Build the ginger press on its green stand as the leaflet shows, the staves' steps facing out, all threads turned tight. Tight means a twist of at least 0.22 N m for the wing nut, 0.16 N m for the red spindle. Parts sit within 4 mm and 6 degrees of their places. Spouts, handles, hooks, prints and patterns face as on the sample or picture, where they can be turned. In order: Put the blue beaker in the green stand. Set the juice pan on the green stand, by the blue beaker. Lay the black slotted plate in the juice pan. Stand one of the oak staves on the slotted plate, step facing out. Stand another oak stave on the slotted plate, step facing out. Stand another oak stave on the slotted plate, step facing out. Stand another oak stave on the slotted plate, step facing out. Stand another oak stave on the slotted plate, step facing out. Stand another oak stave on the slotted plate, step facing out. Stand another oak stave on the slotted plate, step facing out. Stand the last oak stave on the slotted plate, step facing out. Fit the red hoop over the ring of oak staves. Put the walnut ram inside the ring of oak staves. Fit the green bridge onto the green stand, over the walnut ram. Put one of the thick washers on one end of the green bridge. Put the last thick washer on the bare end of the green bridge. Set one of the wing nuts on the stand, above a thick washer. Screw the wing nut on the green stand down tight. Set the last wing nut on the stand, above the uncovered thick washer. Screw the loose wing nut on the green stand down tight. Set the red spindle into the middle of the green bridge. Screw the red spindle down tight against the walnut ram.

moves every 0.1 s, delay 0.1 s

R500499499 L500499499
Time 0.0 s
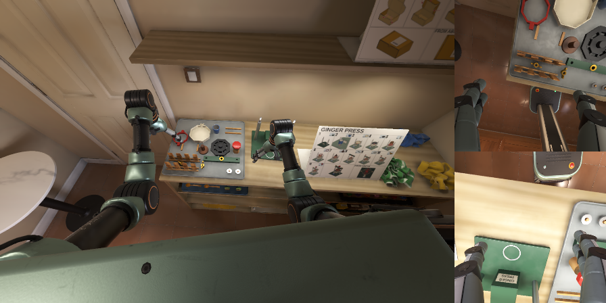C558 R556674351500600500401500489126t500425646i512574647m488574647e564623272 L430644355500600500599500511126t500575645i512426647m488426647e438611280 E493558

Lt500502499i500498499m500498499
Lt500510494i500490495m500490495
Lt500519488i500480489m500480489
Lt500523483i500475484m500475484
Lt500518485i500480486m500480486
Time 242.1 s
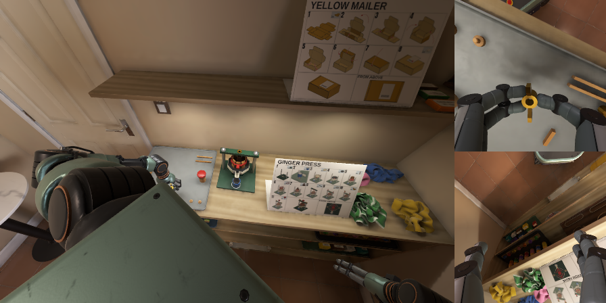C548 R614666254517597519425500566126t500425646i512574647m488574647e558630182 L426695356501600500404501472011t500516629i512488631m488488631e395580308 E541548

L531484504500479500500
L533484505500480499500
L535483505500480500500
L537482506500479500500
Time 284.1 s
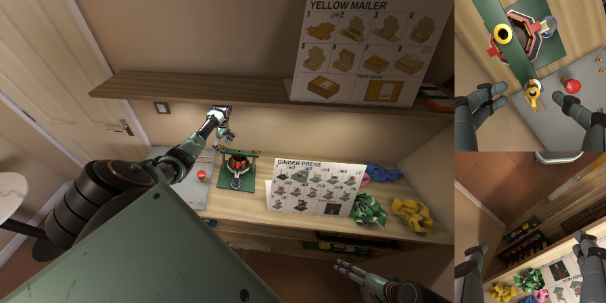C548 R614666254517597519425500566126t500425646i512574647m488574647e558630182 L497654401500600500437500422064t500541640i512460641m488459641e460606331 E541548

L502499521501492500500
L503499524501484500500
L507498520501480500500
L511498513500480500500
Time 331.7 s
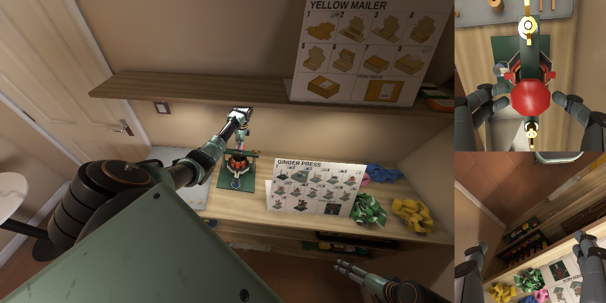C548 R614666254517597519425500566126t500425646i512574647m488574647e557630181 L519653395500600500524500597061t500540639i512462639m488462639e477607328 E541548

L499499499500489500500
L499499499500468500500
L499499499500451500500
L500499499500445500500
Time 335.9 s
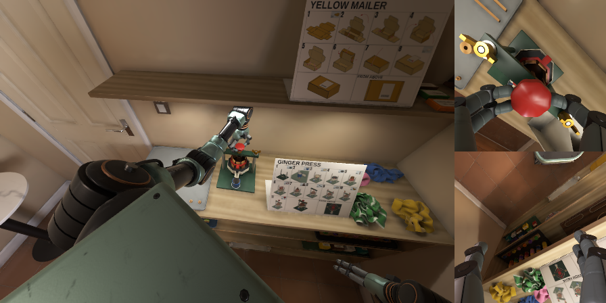C548 R614666254517597519425500566126t500425646i512574647m488574647e557630181 L519653395499600499585501552046t500534634i512471631m488471631e477606328 E541548

hold
hold
L501496499501522499500
L501496499501544499500
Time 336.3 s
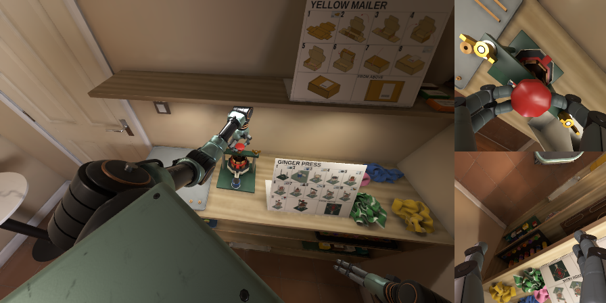C548 R614666254517597519425500566126t500425646i512574647m488574647e557630181 L519653394499600499587501550046t500534634i512471631m488471631e477606328 E541548

L501496499501554499500
L501496499500556500500
L501496498500557500500
L501496498500556499500
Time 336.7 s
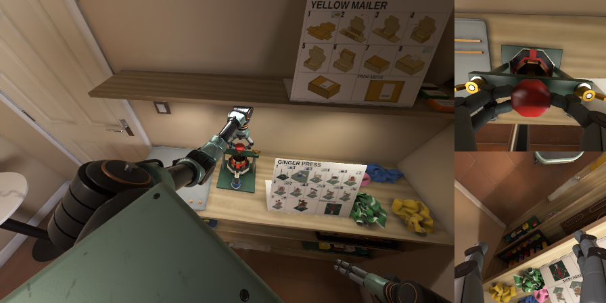C548 R614666254517597519425500566126t500425646i512574647m488574647e558630181 L519653395499600499597501477046t500534634i512471631m488471631e477606328 E541548

L501496498500556499500
L501496498500555499500
L501496498500555499500
L501496497500556499500
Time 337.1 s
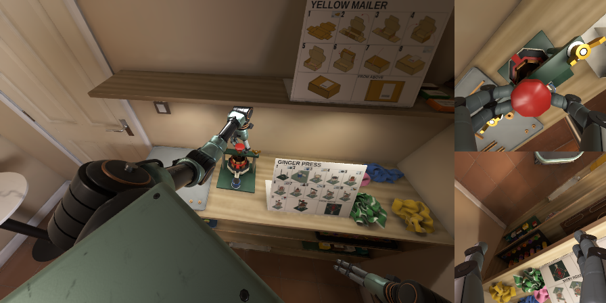C548 R614666254517597519425500566126t500425646i512574647m488574647e558630181 L519653395500600500553500415046t500534634i512471631m488471631e477607328 E541548

L501496497500556500500
L501496497500556500500
L501496497500555500500
L501496497500555500500
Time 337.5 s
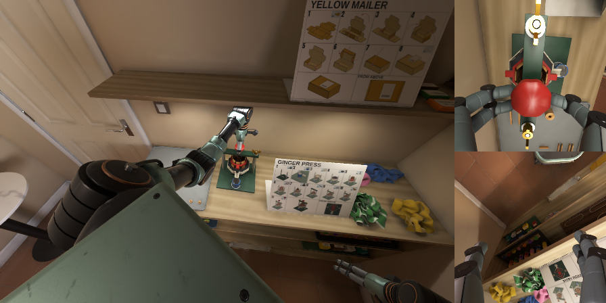C548 R614666254517597519425500566126t500425646i512574647m488574647e557630181 L519653395500600500477500403046t500534634i512471631m488471631e477607327 E541548

L501496496500556500500
L501496496499556500500
L500496496499556500500
L500496496500556500500
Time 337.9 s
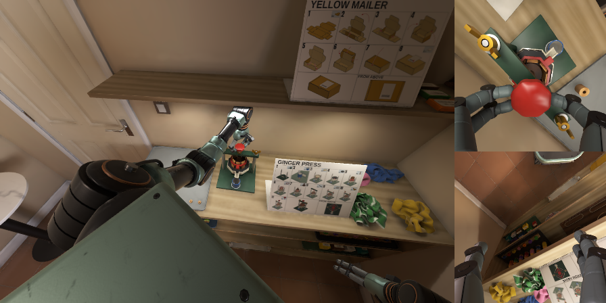C548 R614666254517597519425500566126t500425646i512574647m488574647e557630181 L519653394500600500415500447046t500534634i512471631m488471631e477607327 E541548

L500496496500556500500
L500496497500556501500
L499496497500556501500
L499496497500555500500
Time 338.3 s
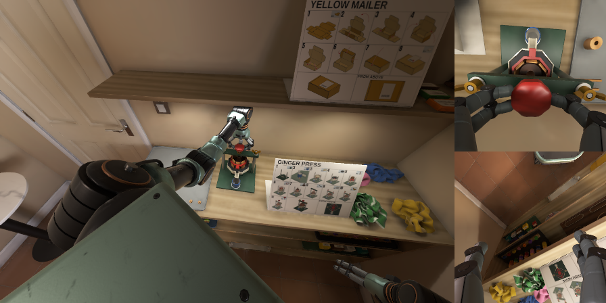C548 R614666254517597519425500566126t500425646i512574647m488574647e557630181 L519653394500600500403500523046t500534634i512471631m488471631e477607327 E541548

L499496497500556500500
L499496497501555500500
L499496498501556500500
L499496498500555500500
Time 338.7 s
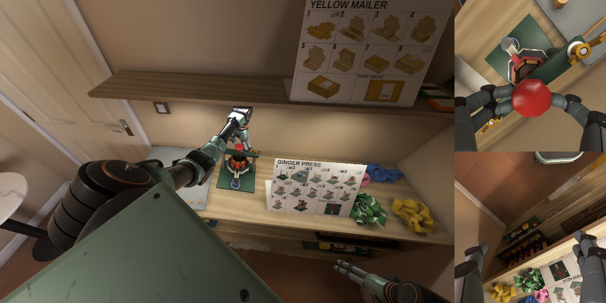C548 R614666254517597519425500566126t500425646i512574647m488574647e557630181 L519654394500600500448500585046t500534634i512471631m488471631e476607327 E541548

L499496498500555501500
L499496498501551500500t500489496i500509497m500509497
L499496499501534500500t500496499i500503499m500503499
Lt500501501i500499500m500499500
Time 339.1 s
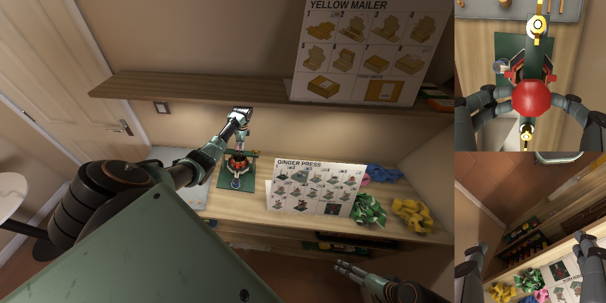C548 R614666254517597519425500566126t500425646i512574647m488574647e557630181 L519654394500600499519501598046t500534634i512471631m488471631e477607328 E541548

L500496499t500501502i500498500m500498500
L500497499500500500500t500503505i500497501m500497500
Lt500504505i500496503m500496502
Lt500505506i500495507m500495507
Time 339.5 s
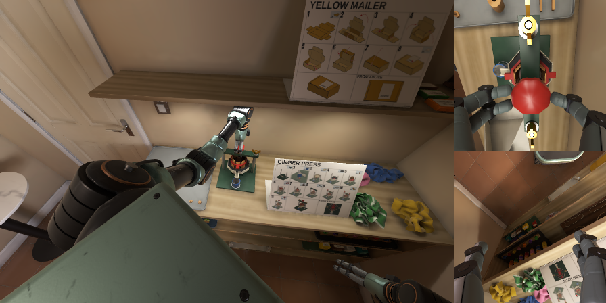C548 R614666254517597519425500566126t500425646i512574647m488574647e557630182 L519653395500600500524500597052t500537637i512468632m488468631e477606328 E541548

Lt500502500i500494507m500494507
Lt500499497i500497504
Lt500500497
Lt500499498
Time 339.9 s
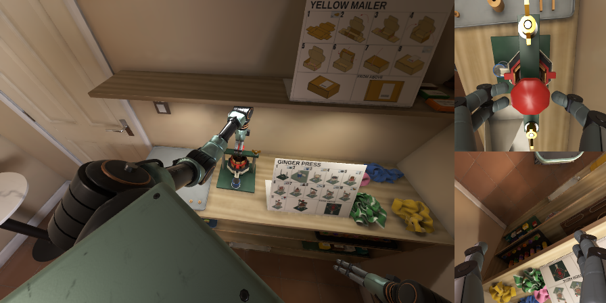C548 R614666254517597519425500566126t500425646i512574647m488574647e557630181 L519653395500600500524500597060t500539638i512462638m488462638e477606328 E541548

L499499498
L499499498500497500500
L499499499500479500500
L499499499500458500500
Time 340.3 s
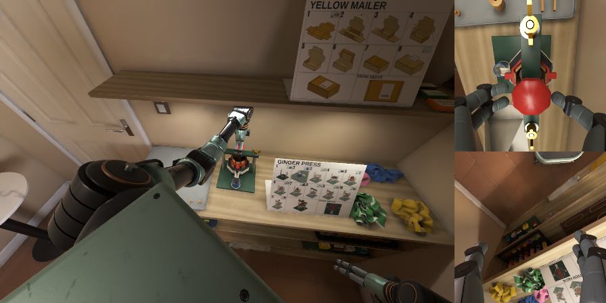C548 R614666254517597519425500566126t500425646i512574647m488574647e557630181 L519653395500600500520501598060t500539637i512462638m488462638e477607328 E541548

L499499499501447500500
L500499499501445500500
L500498499500445500500
L500498499500444500500
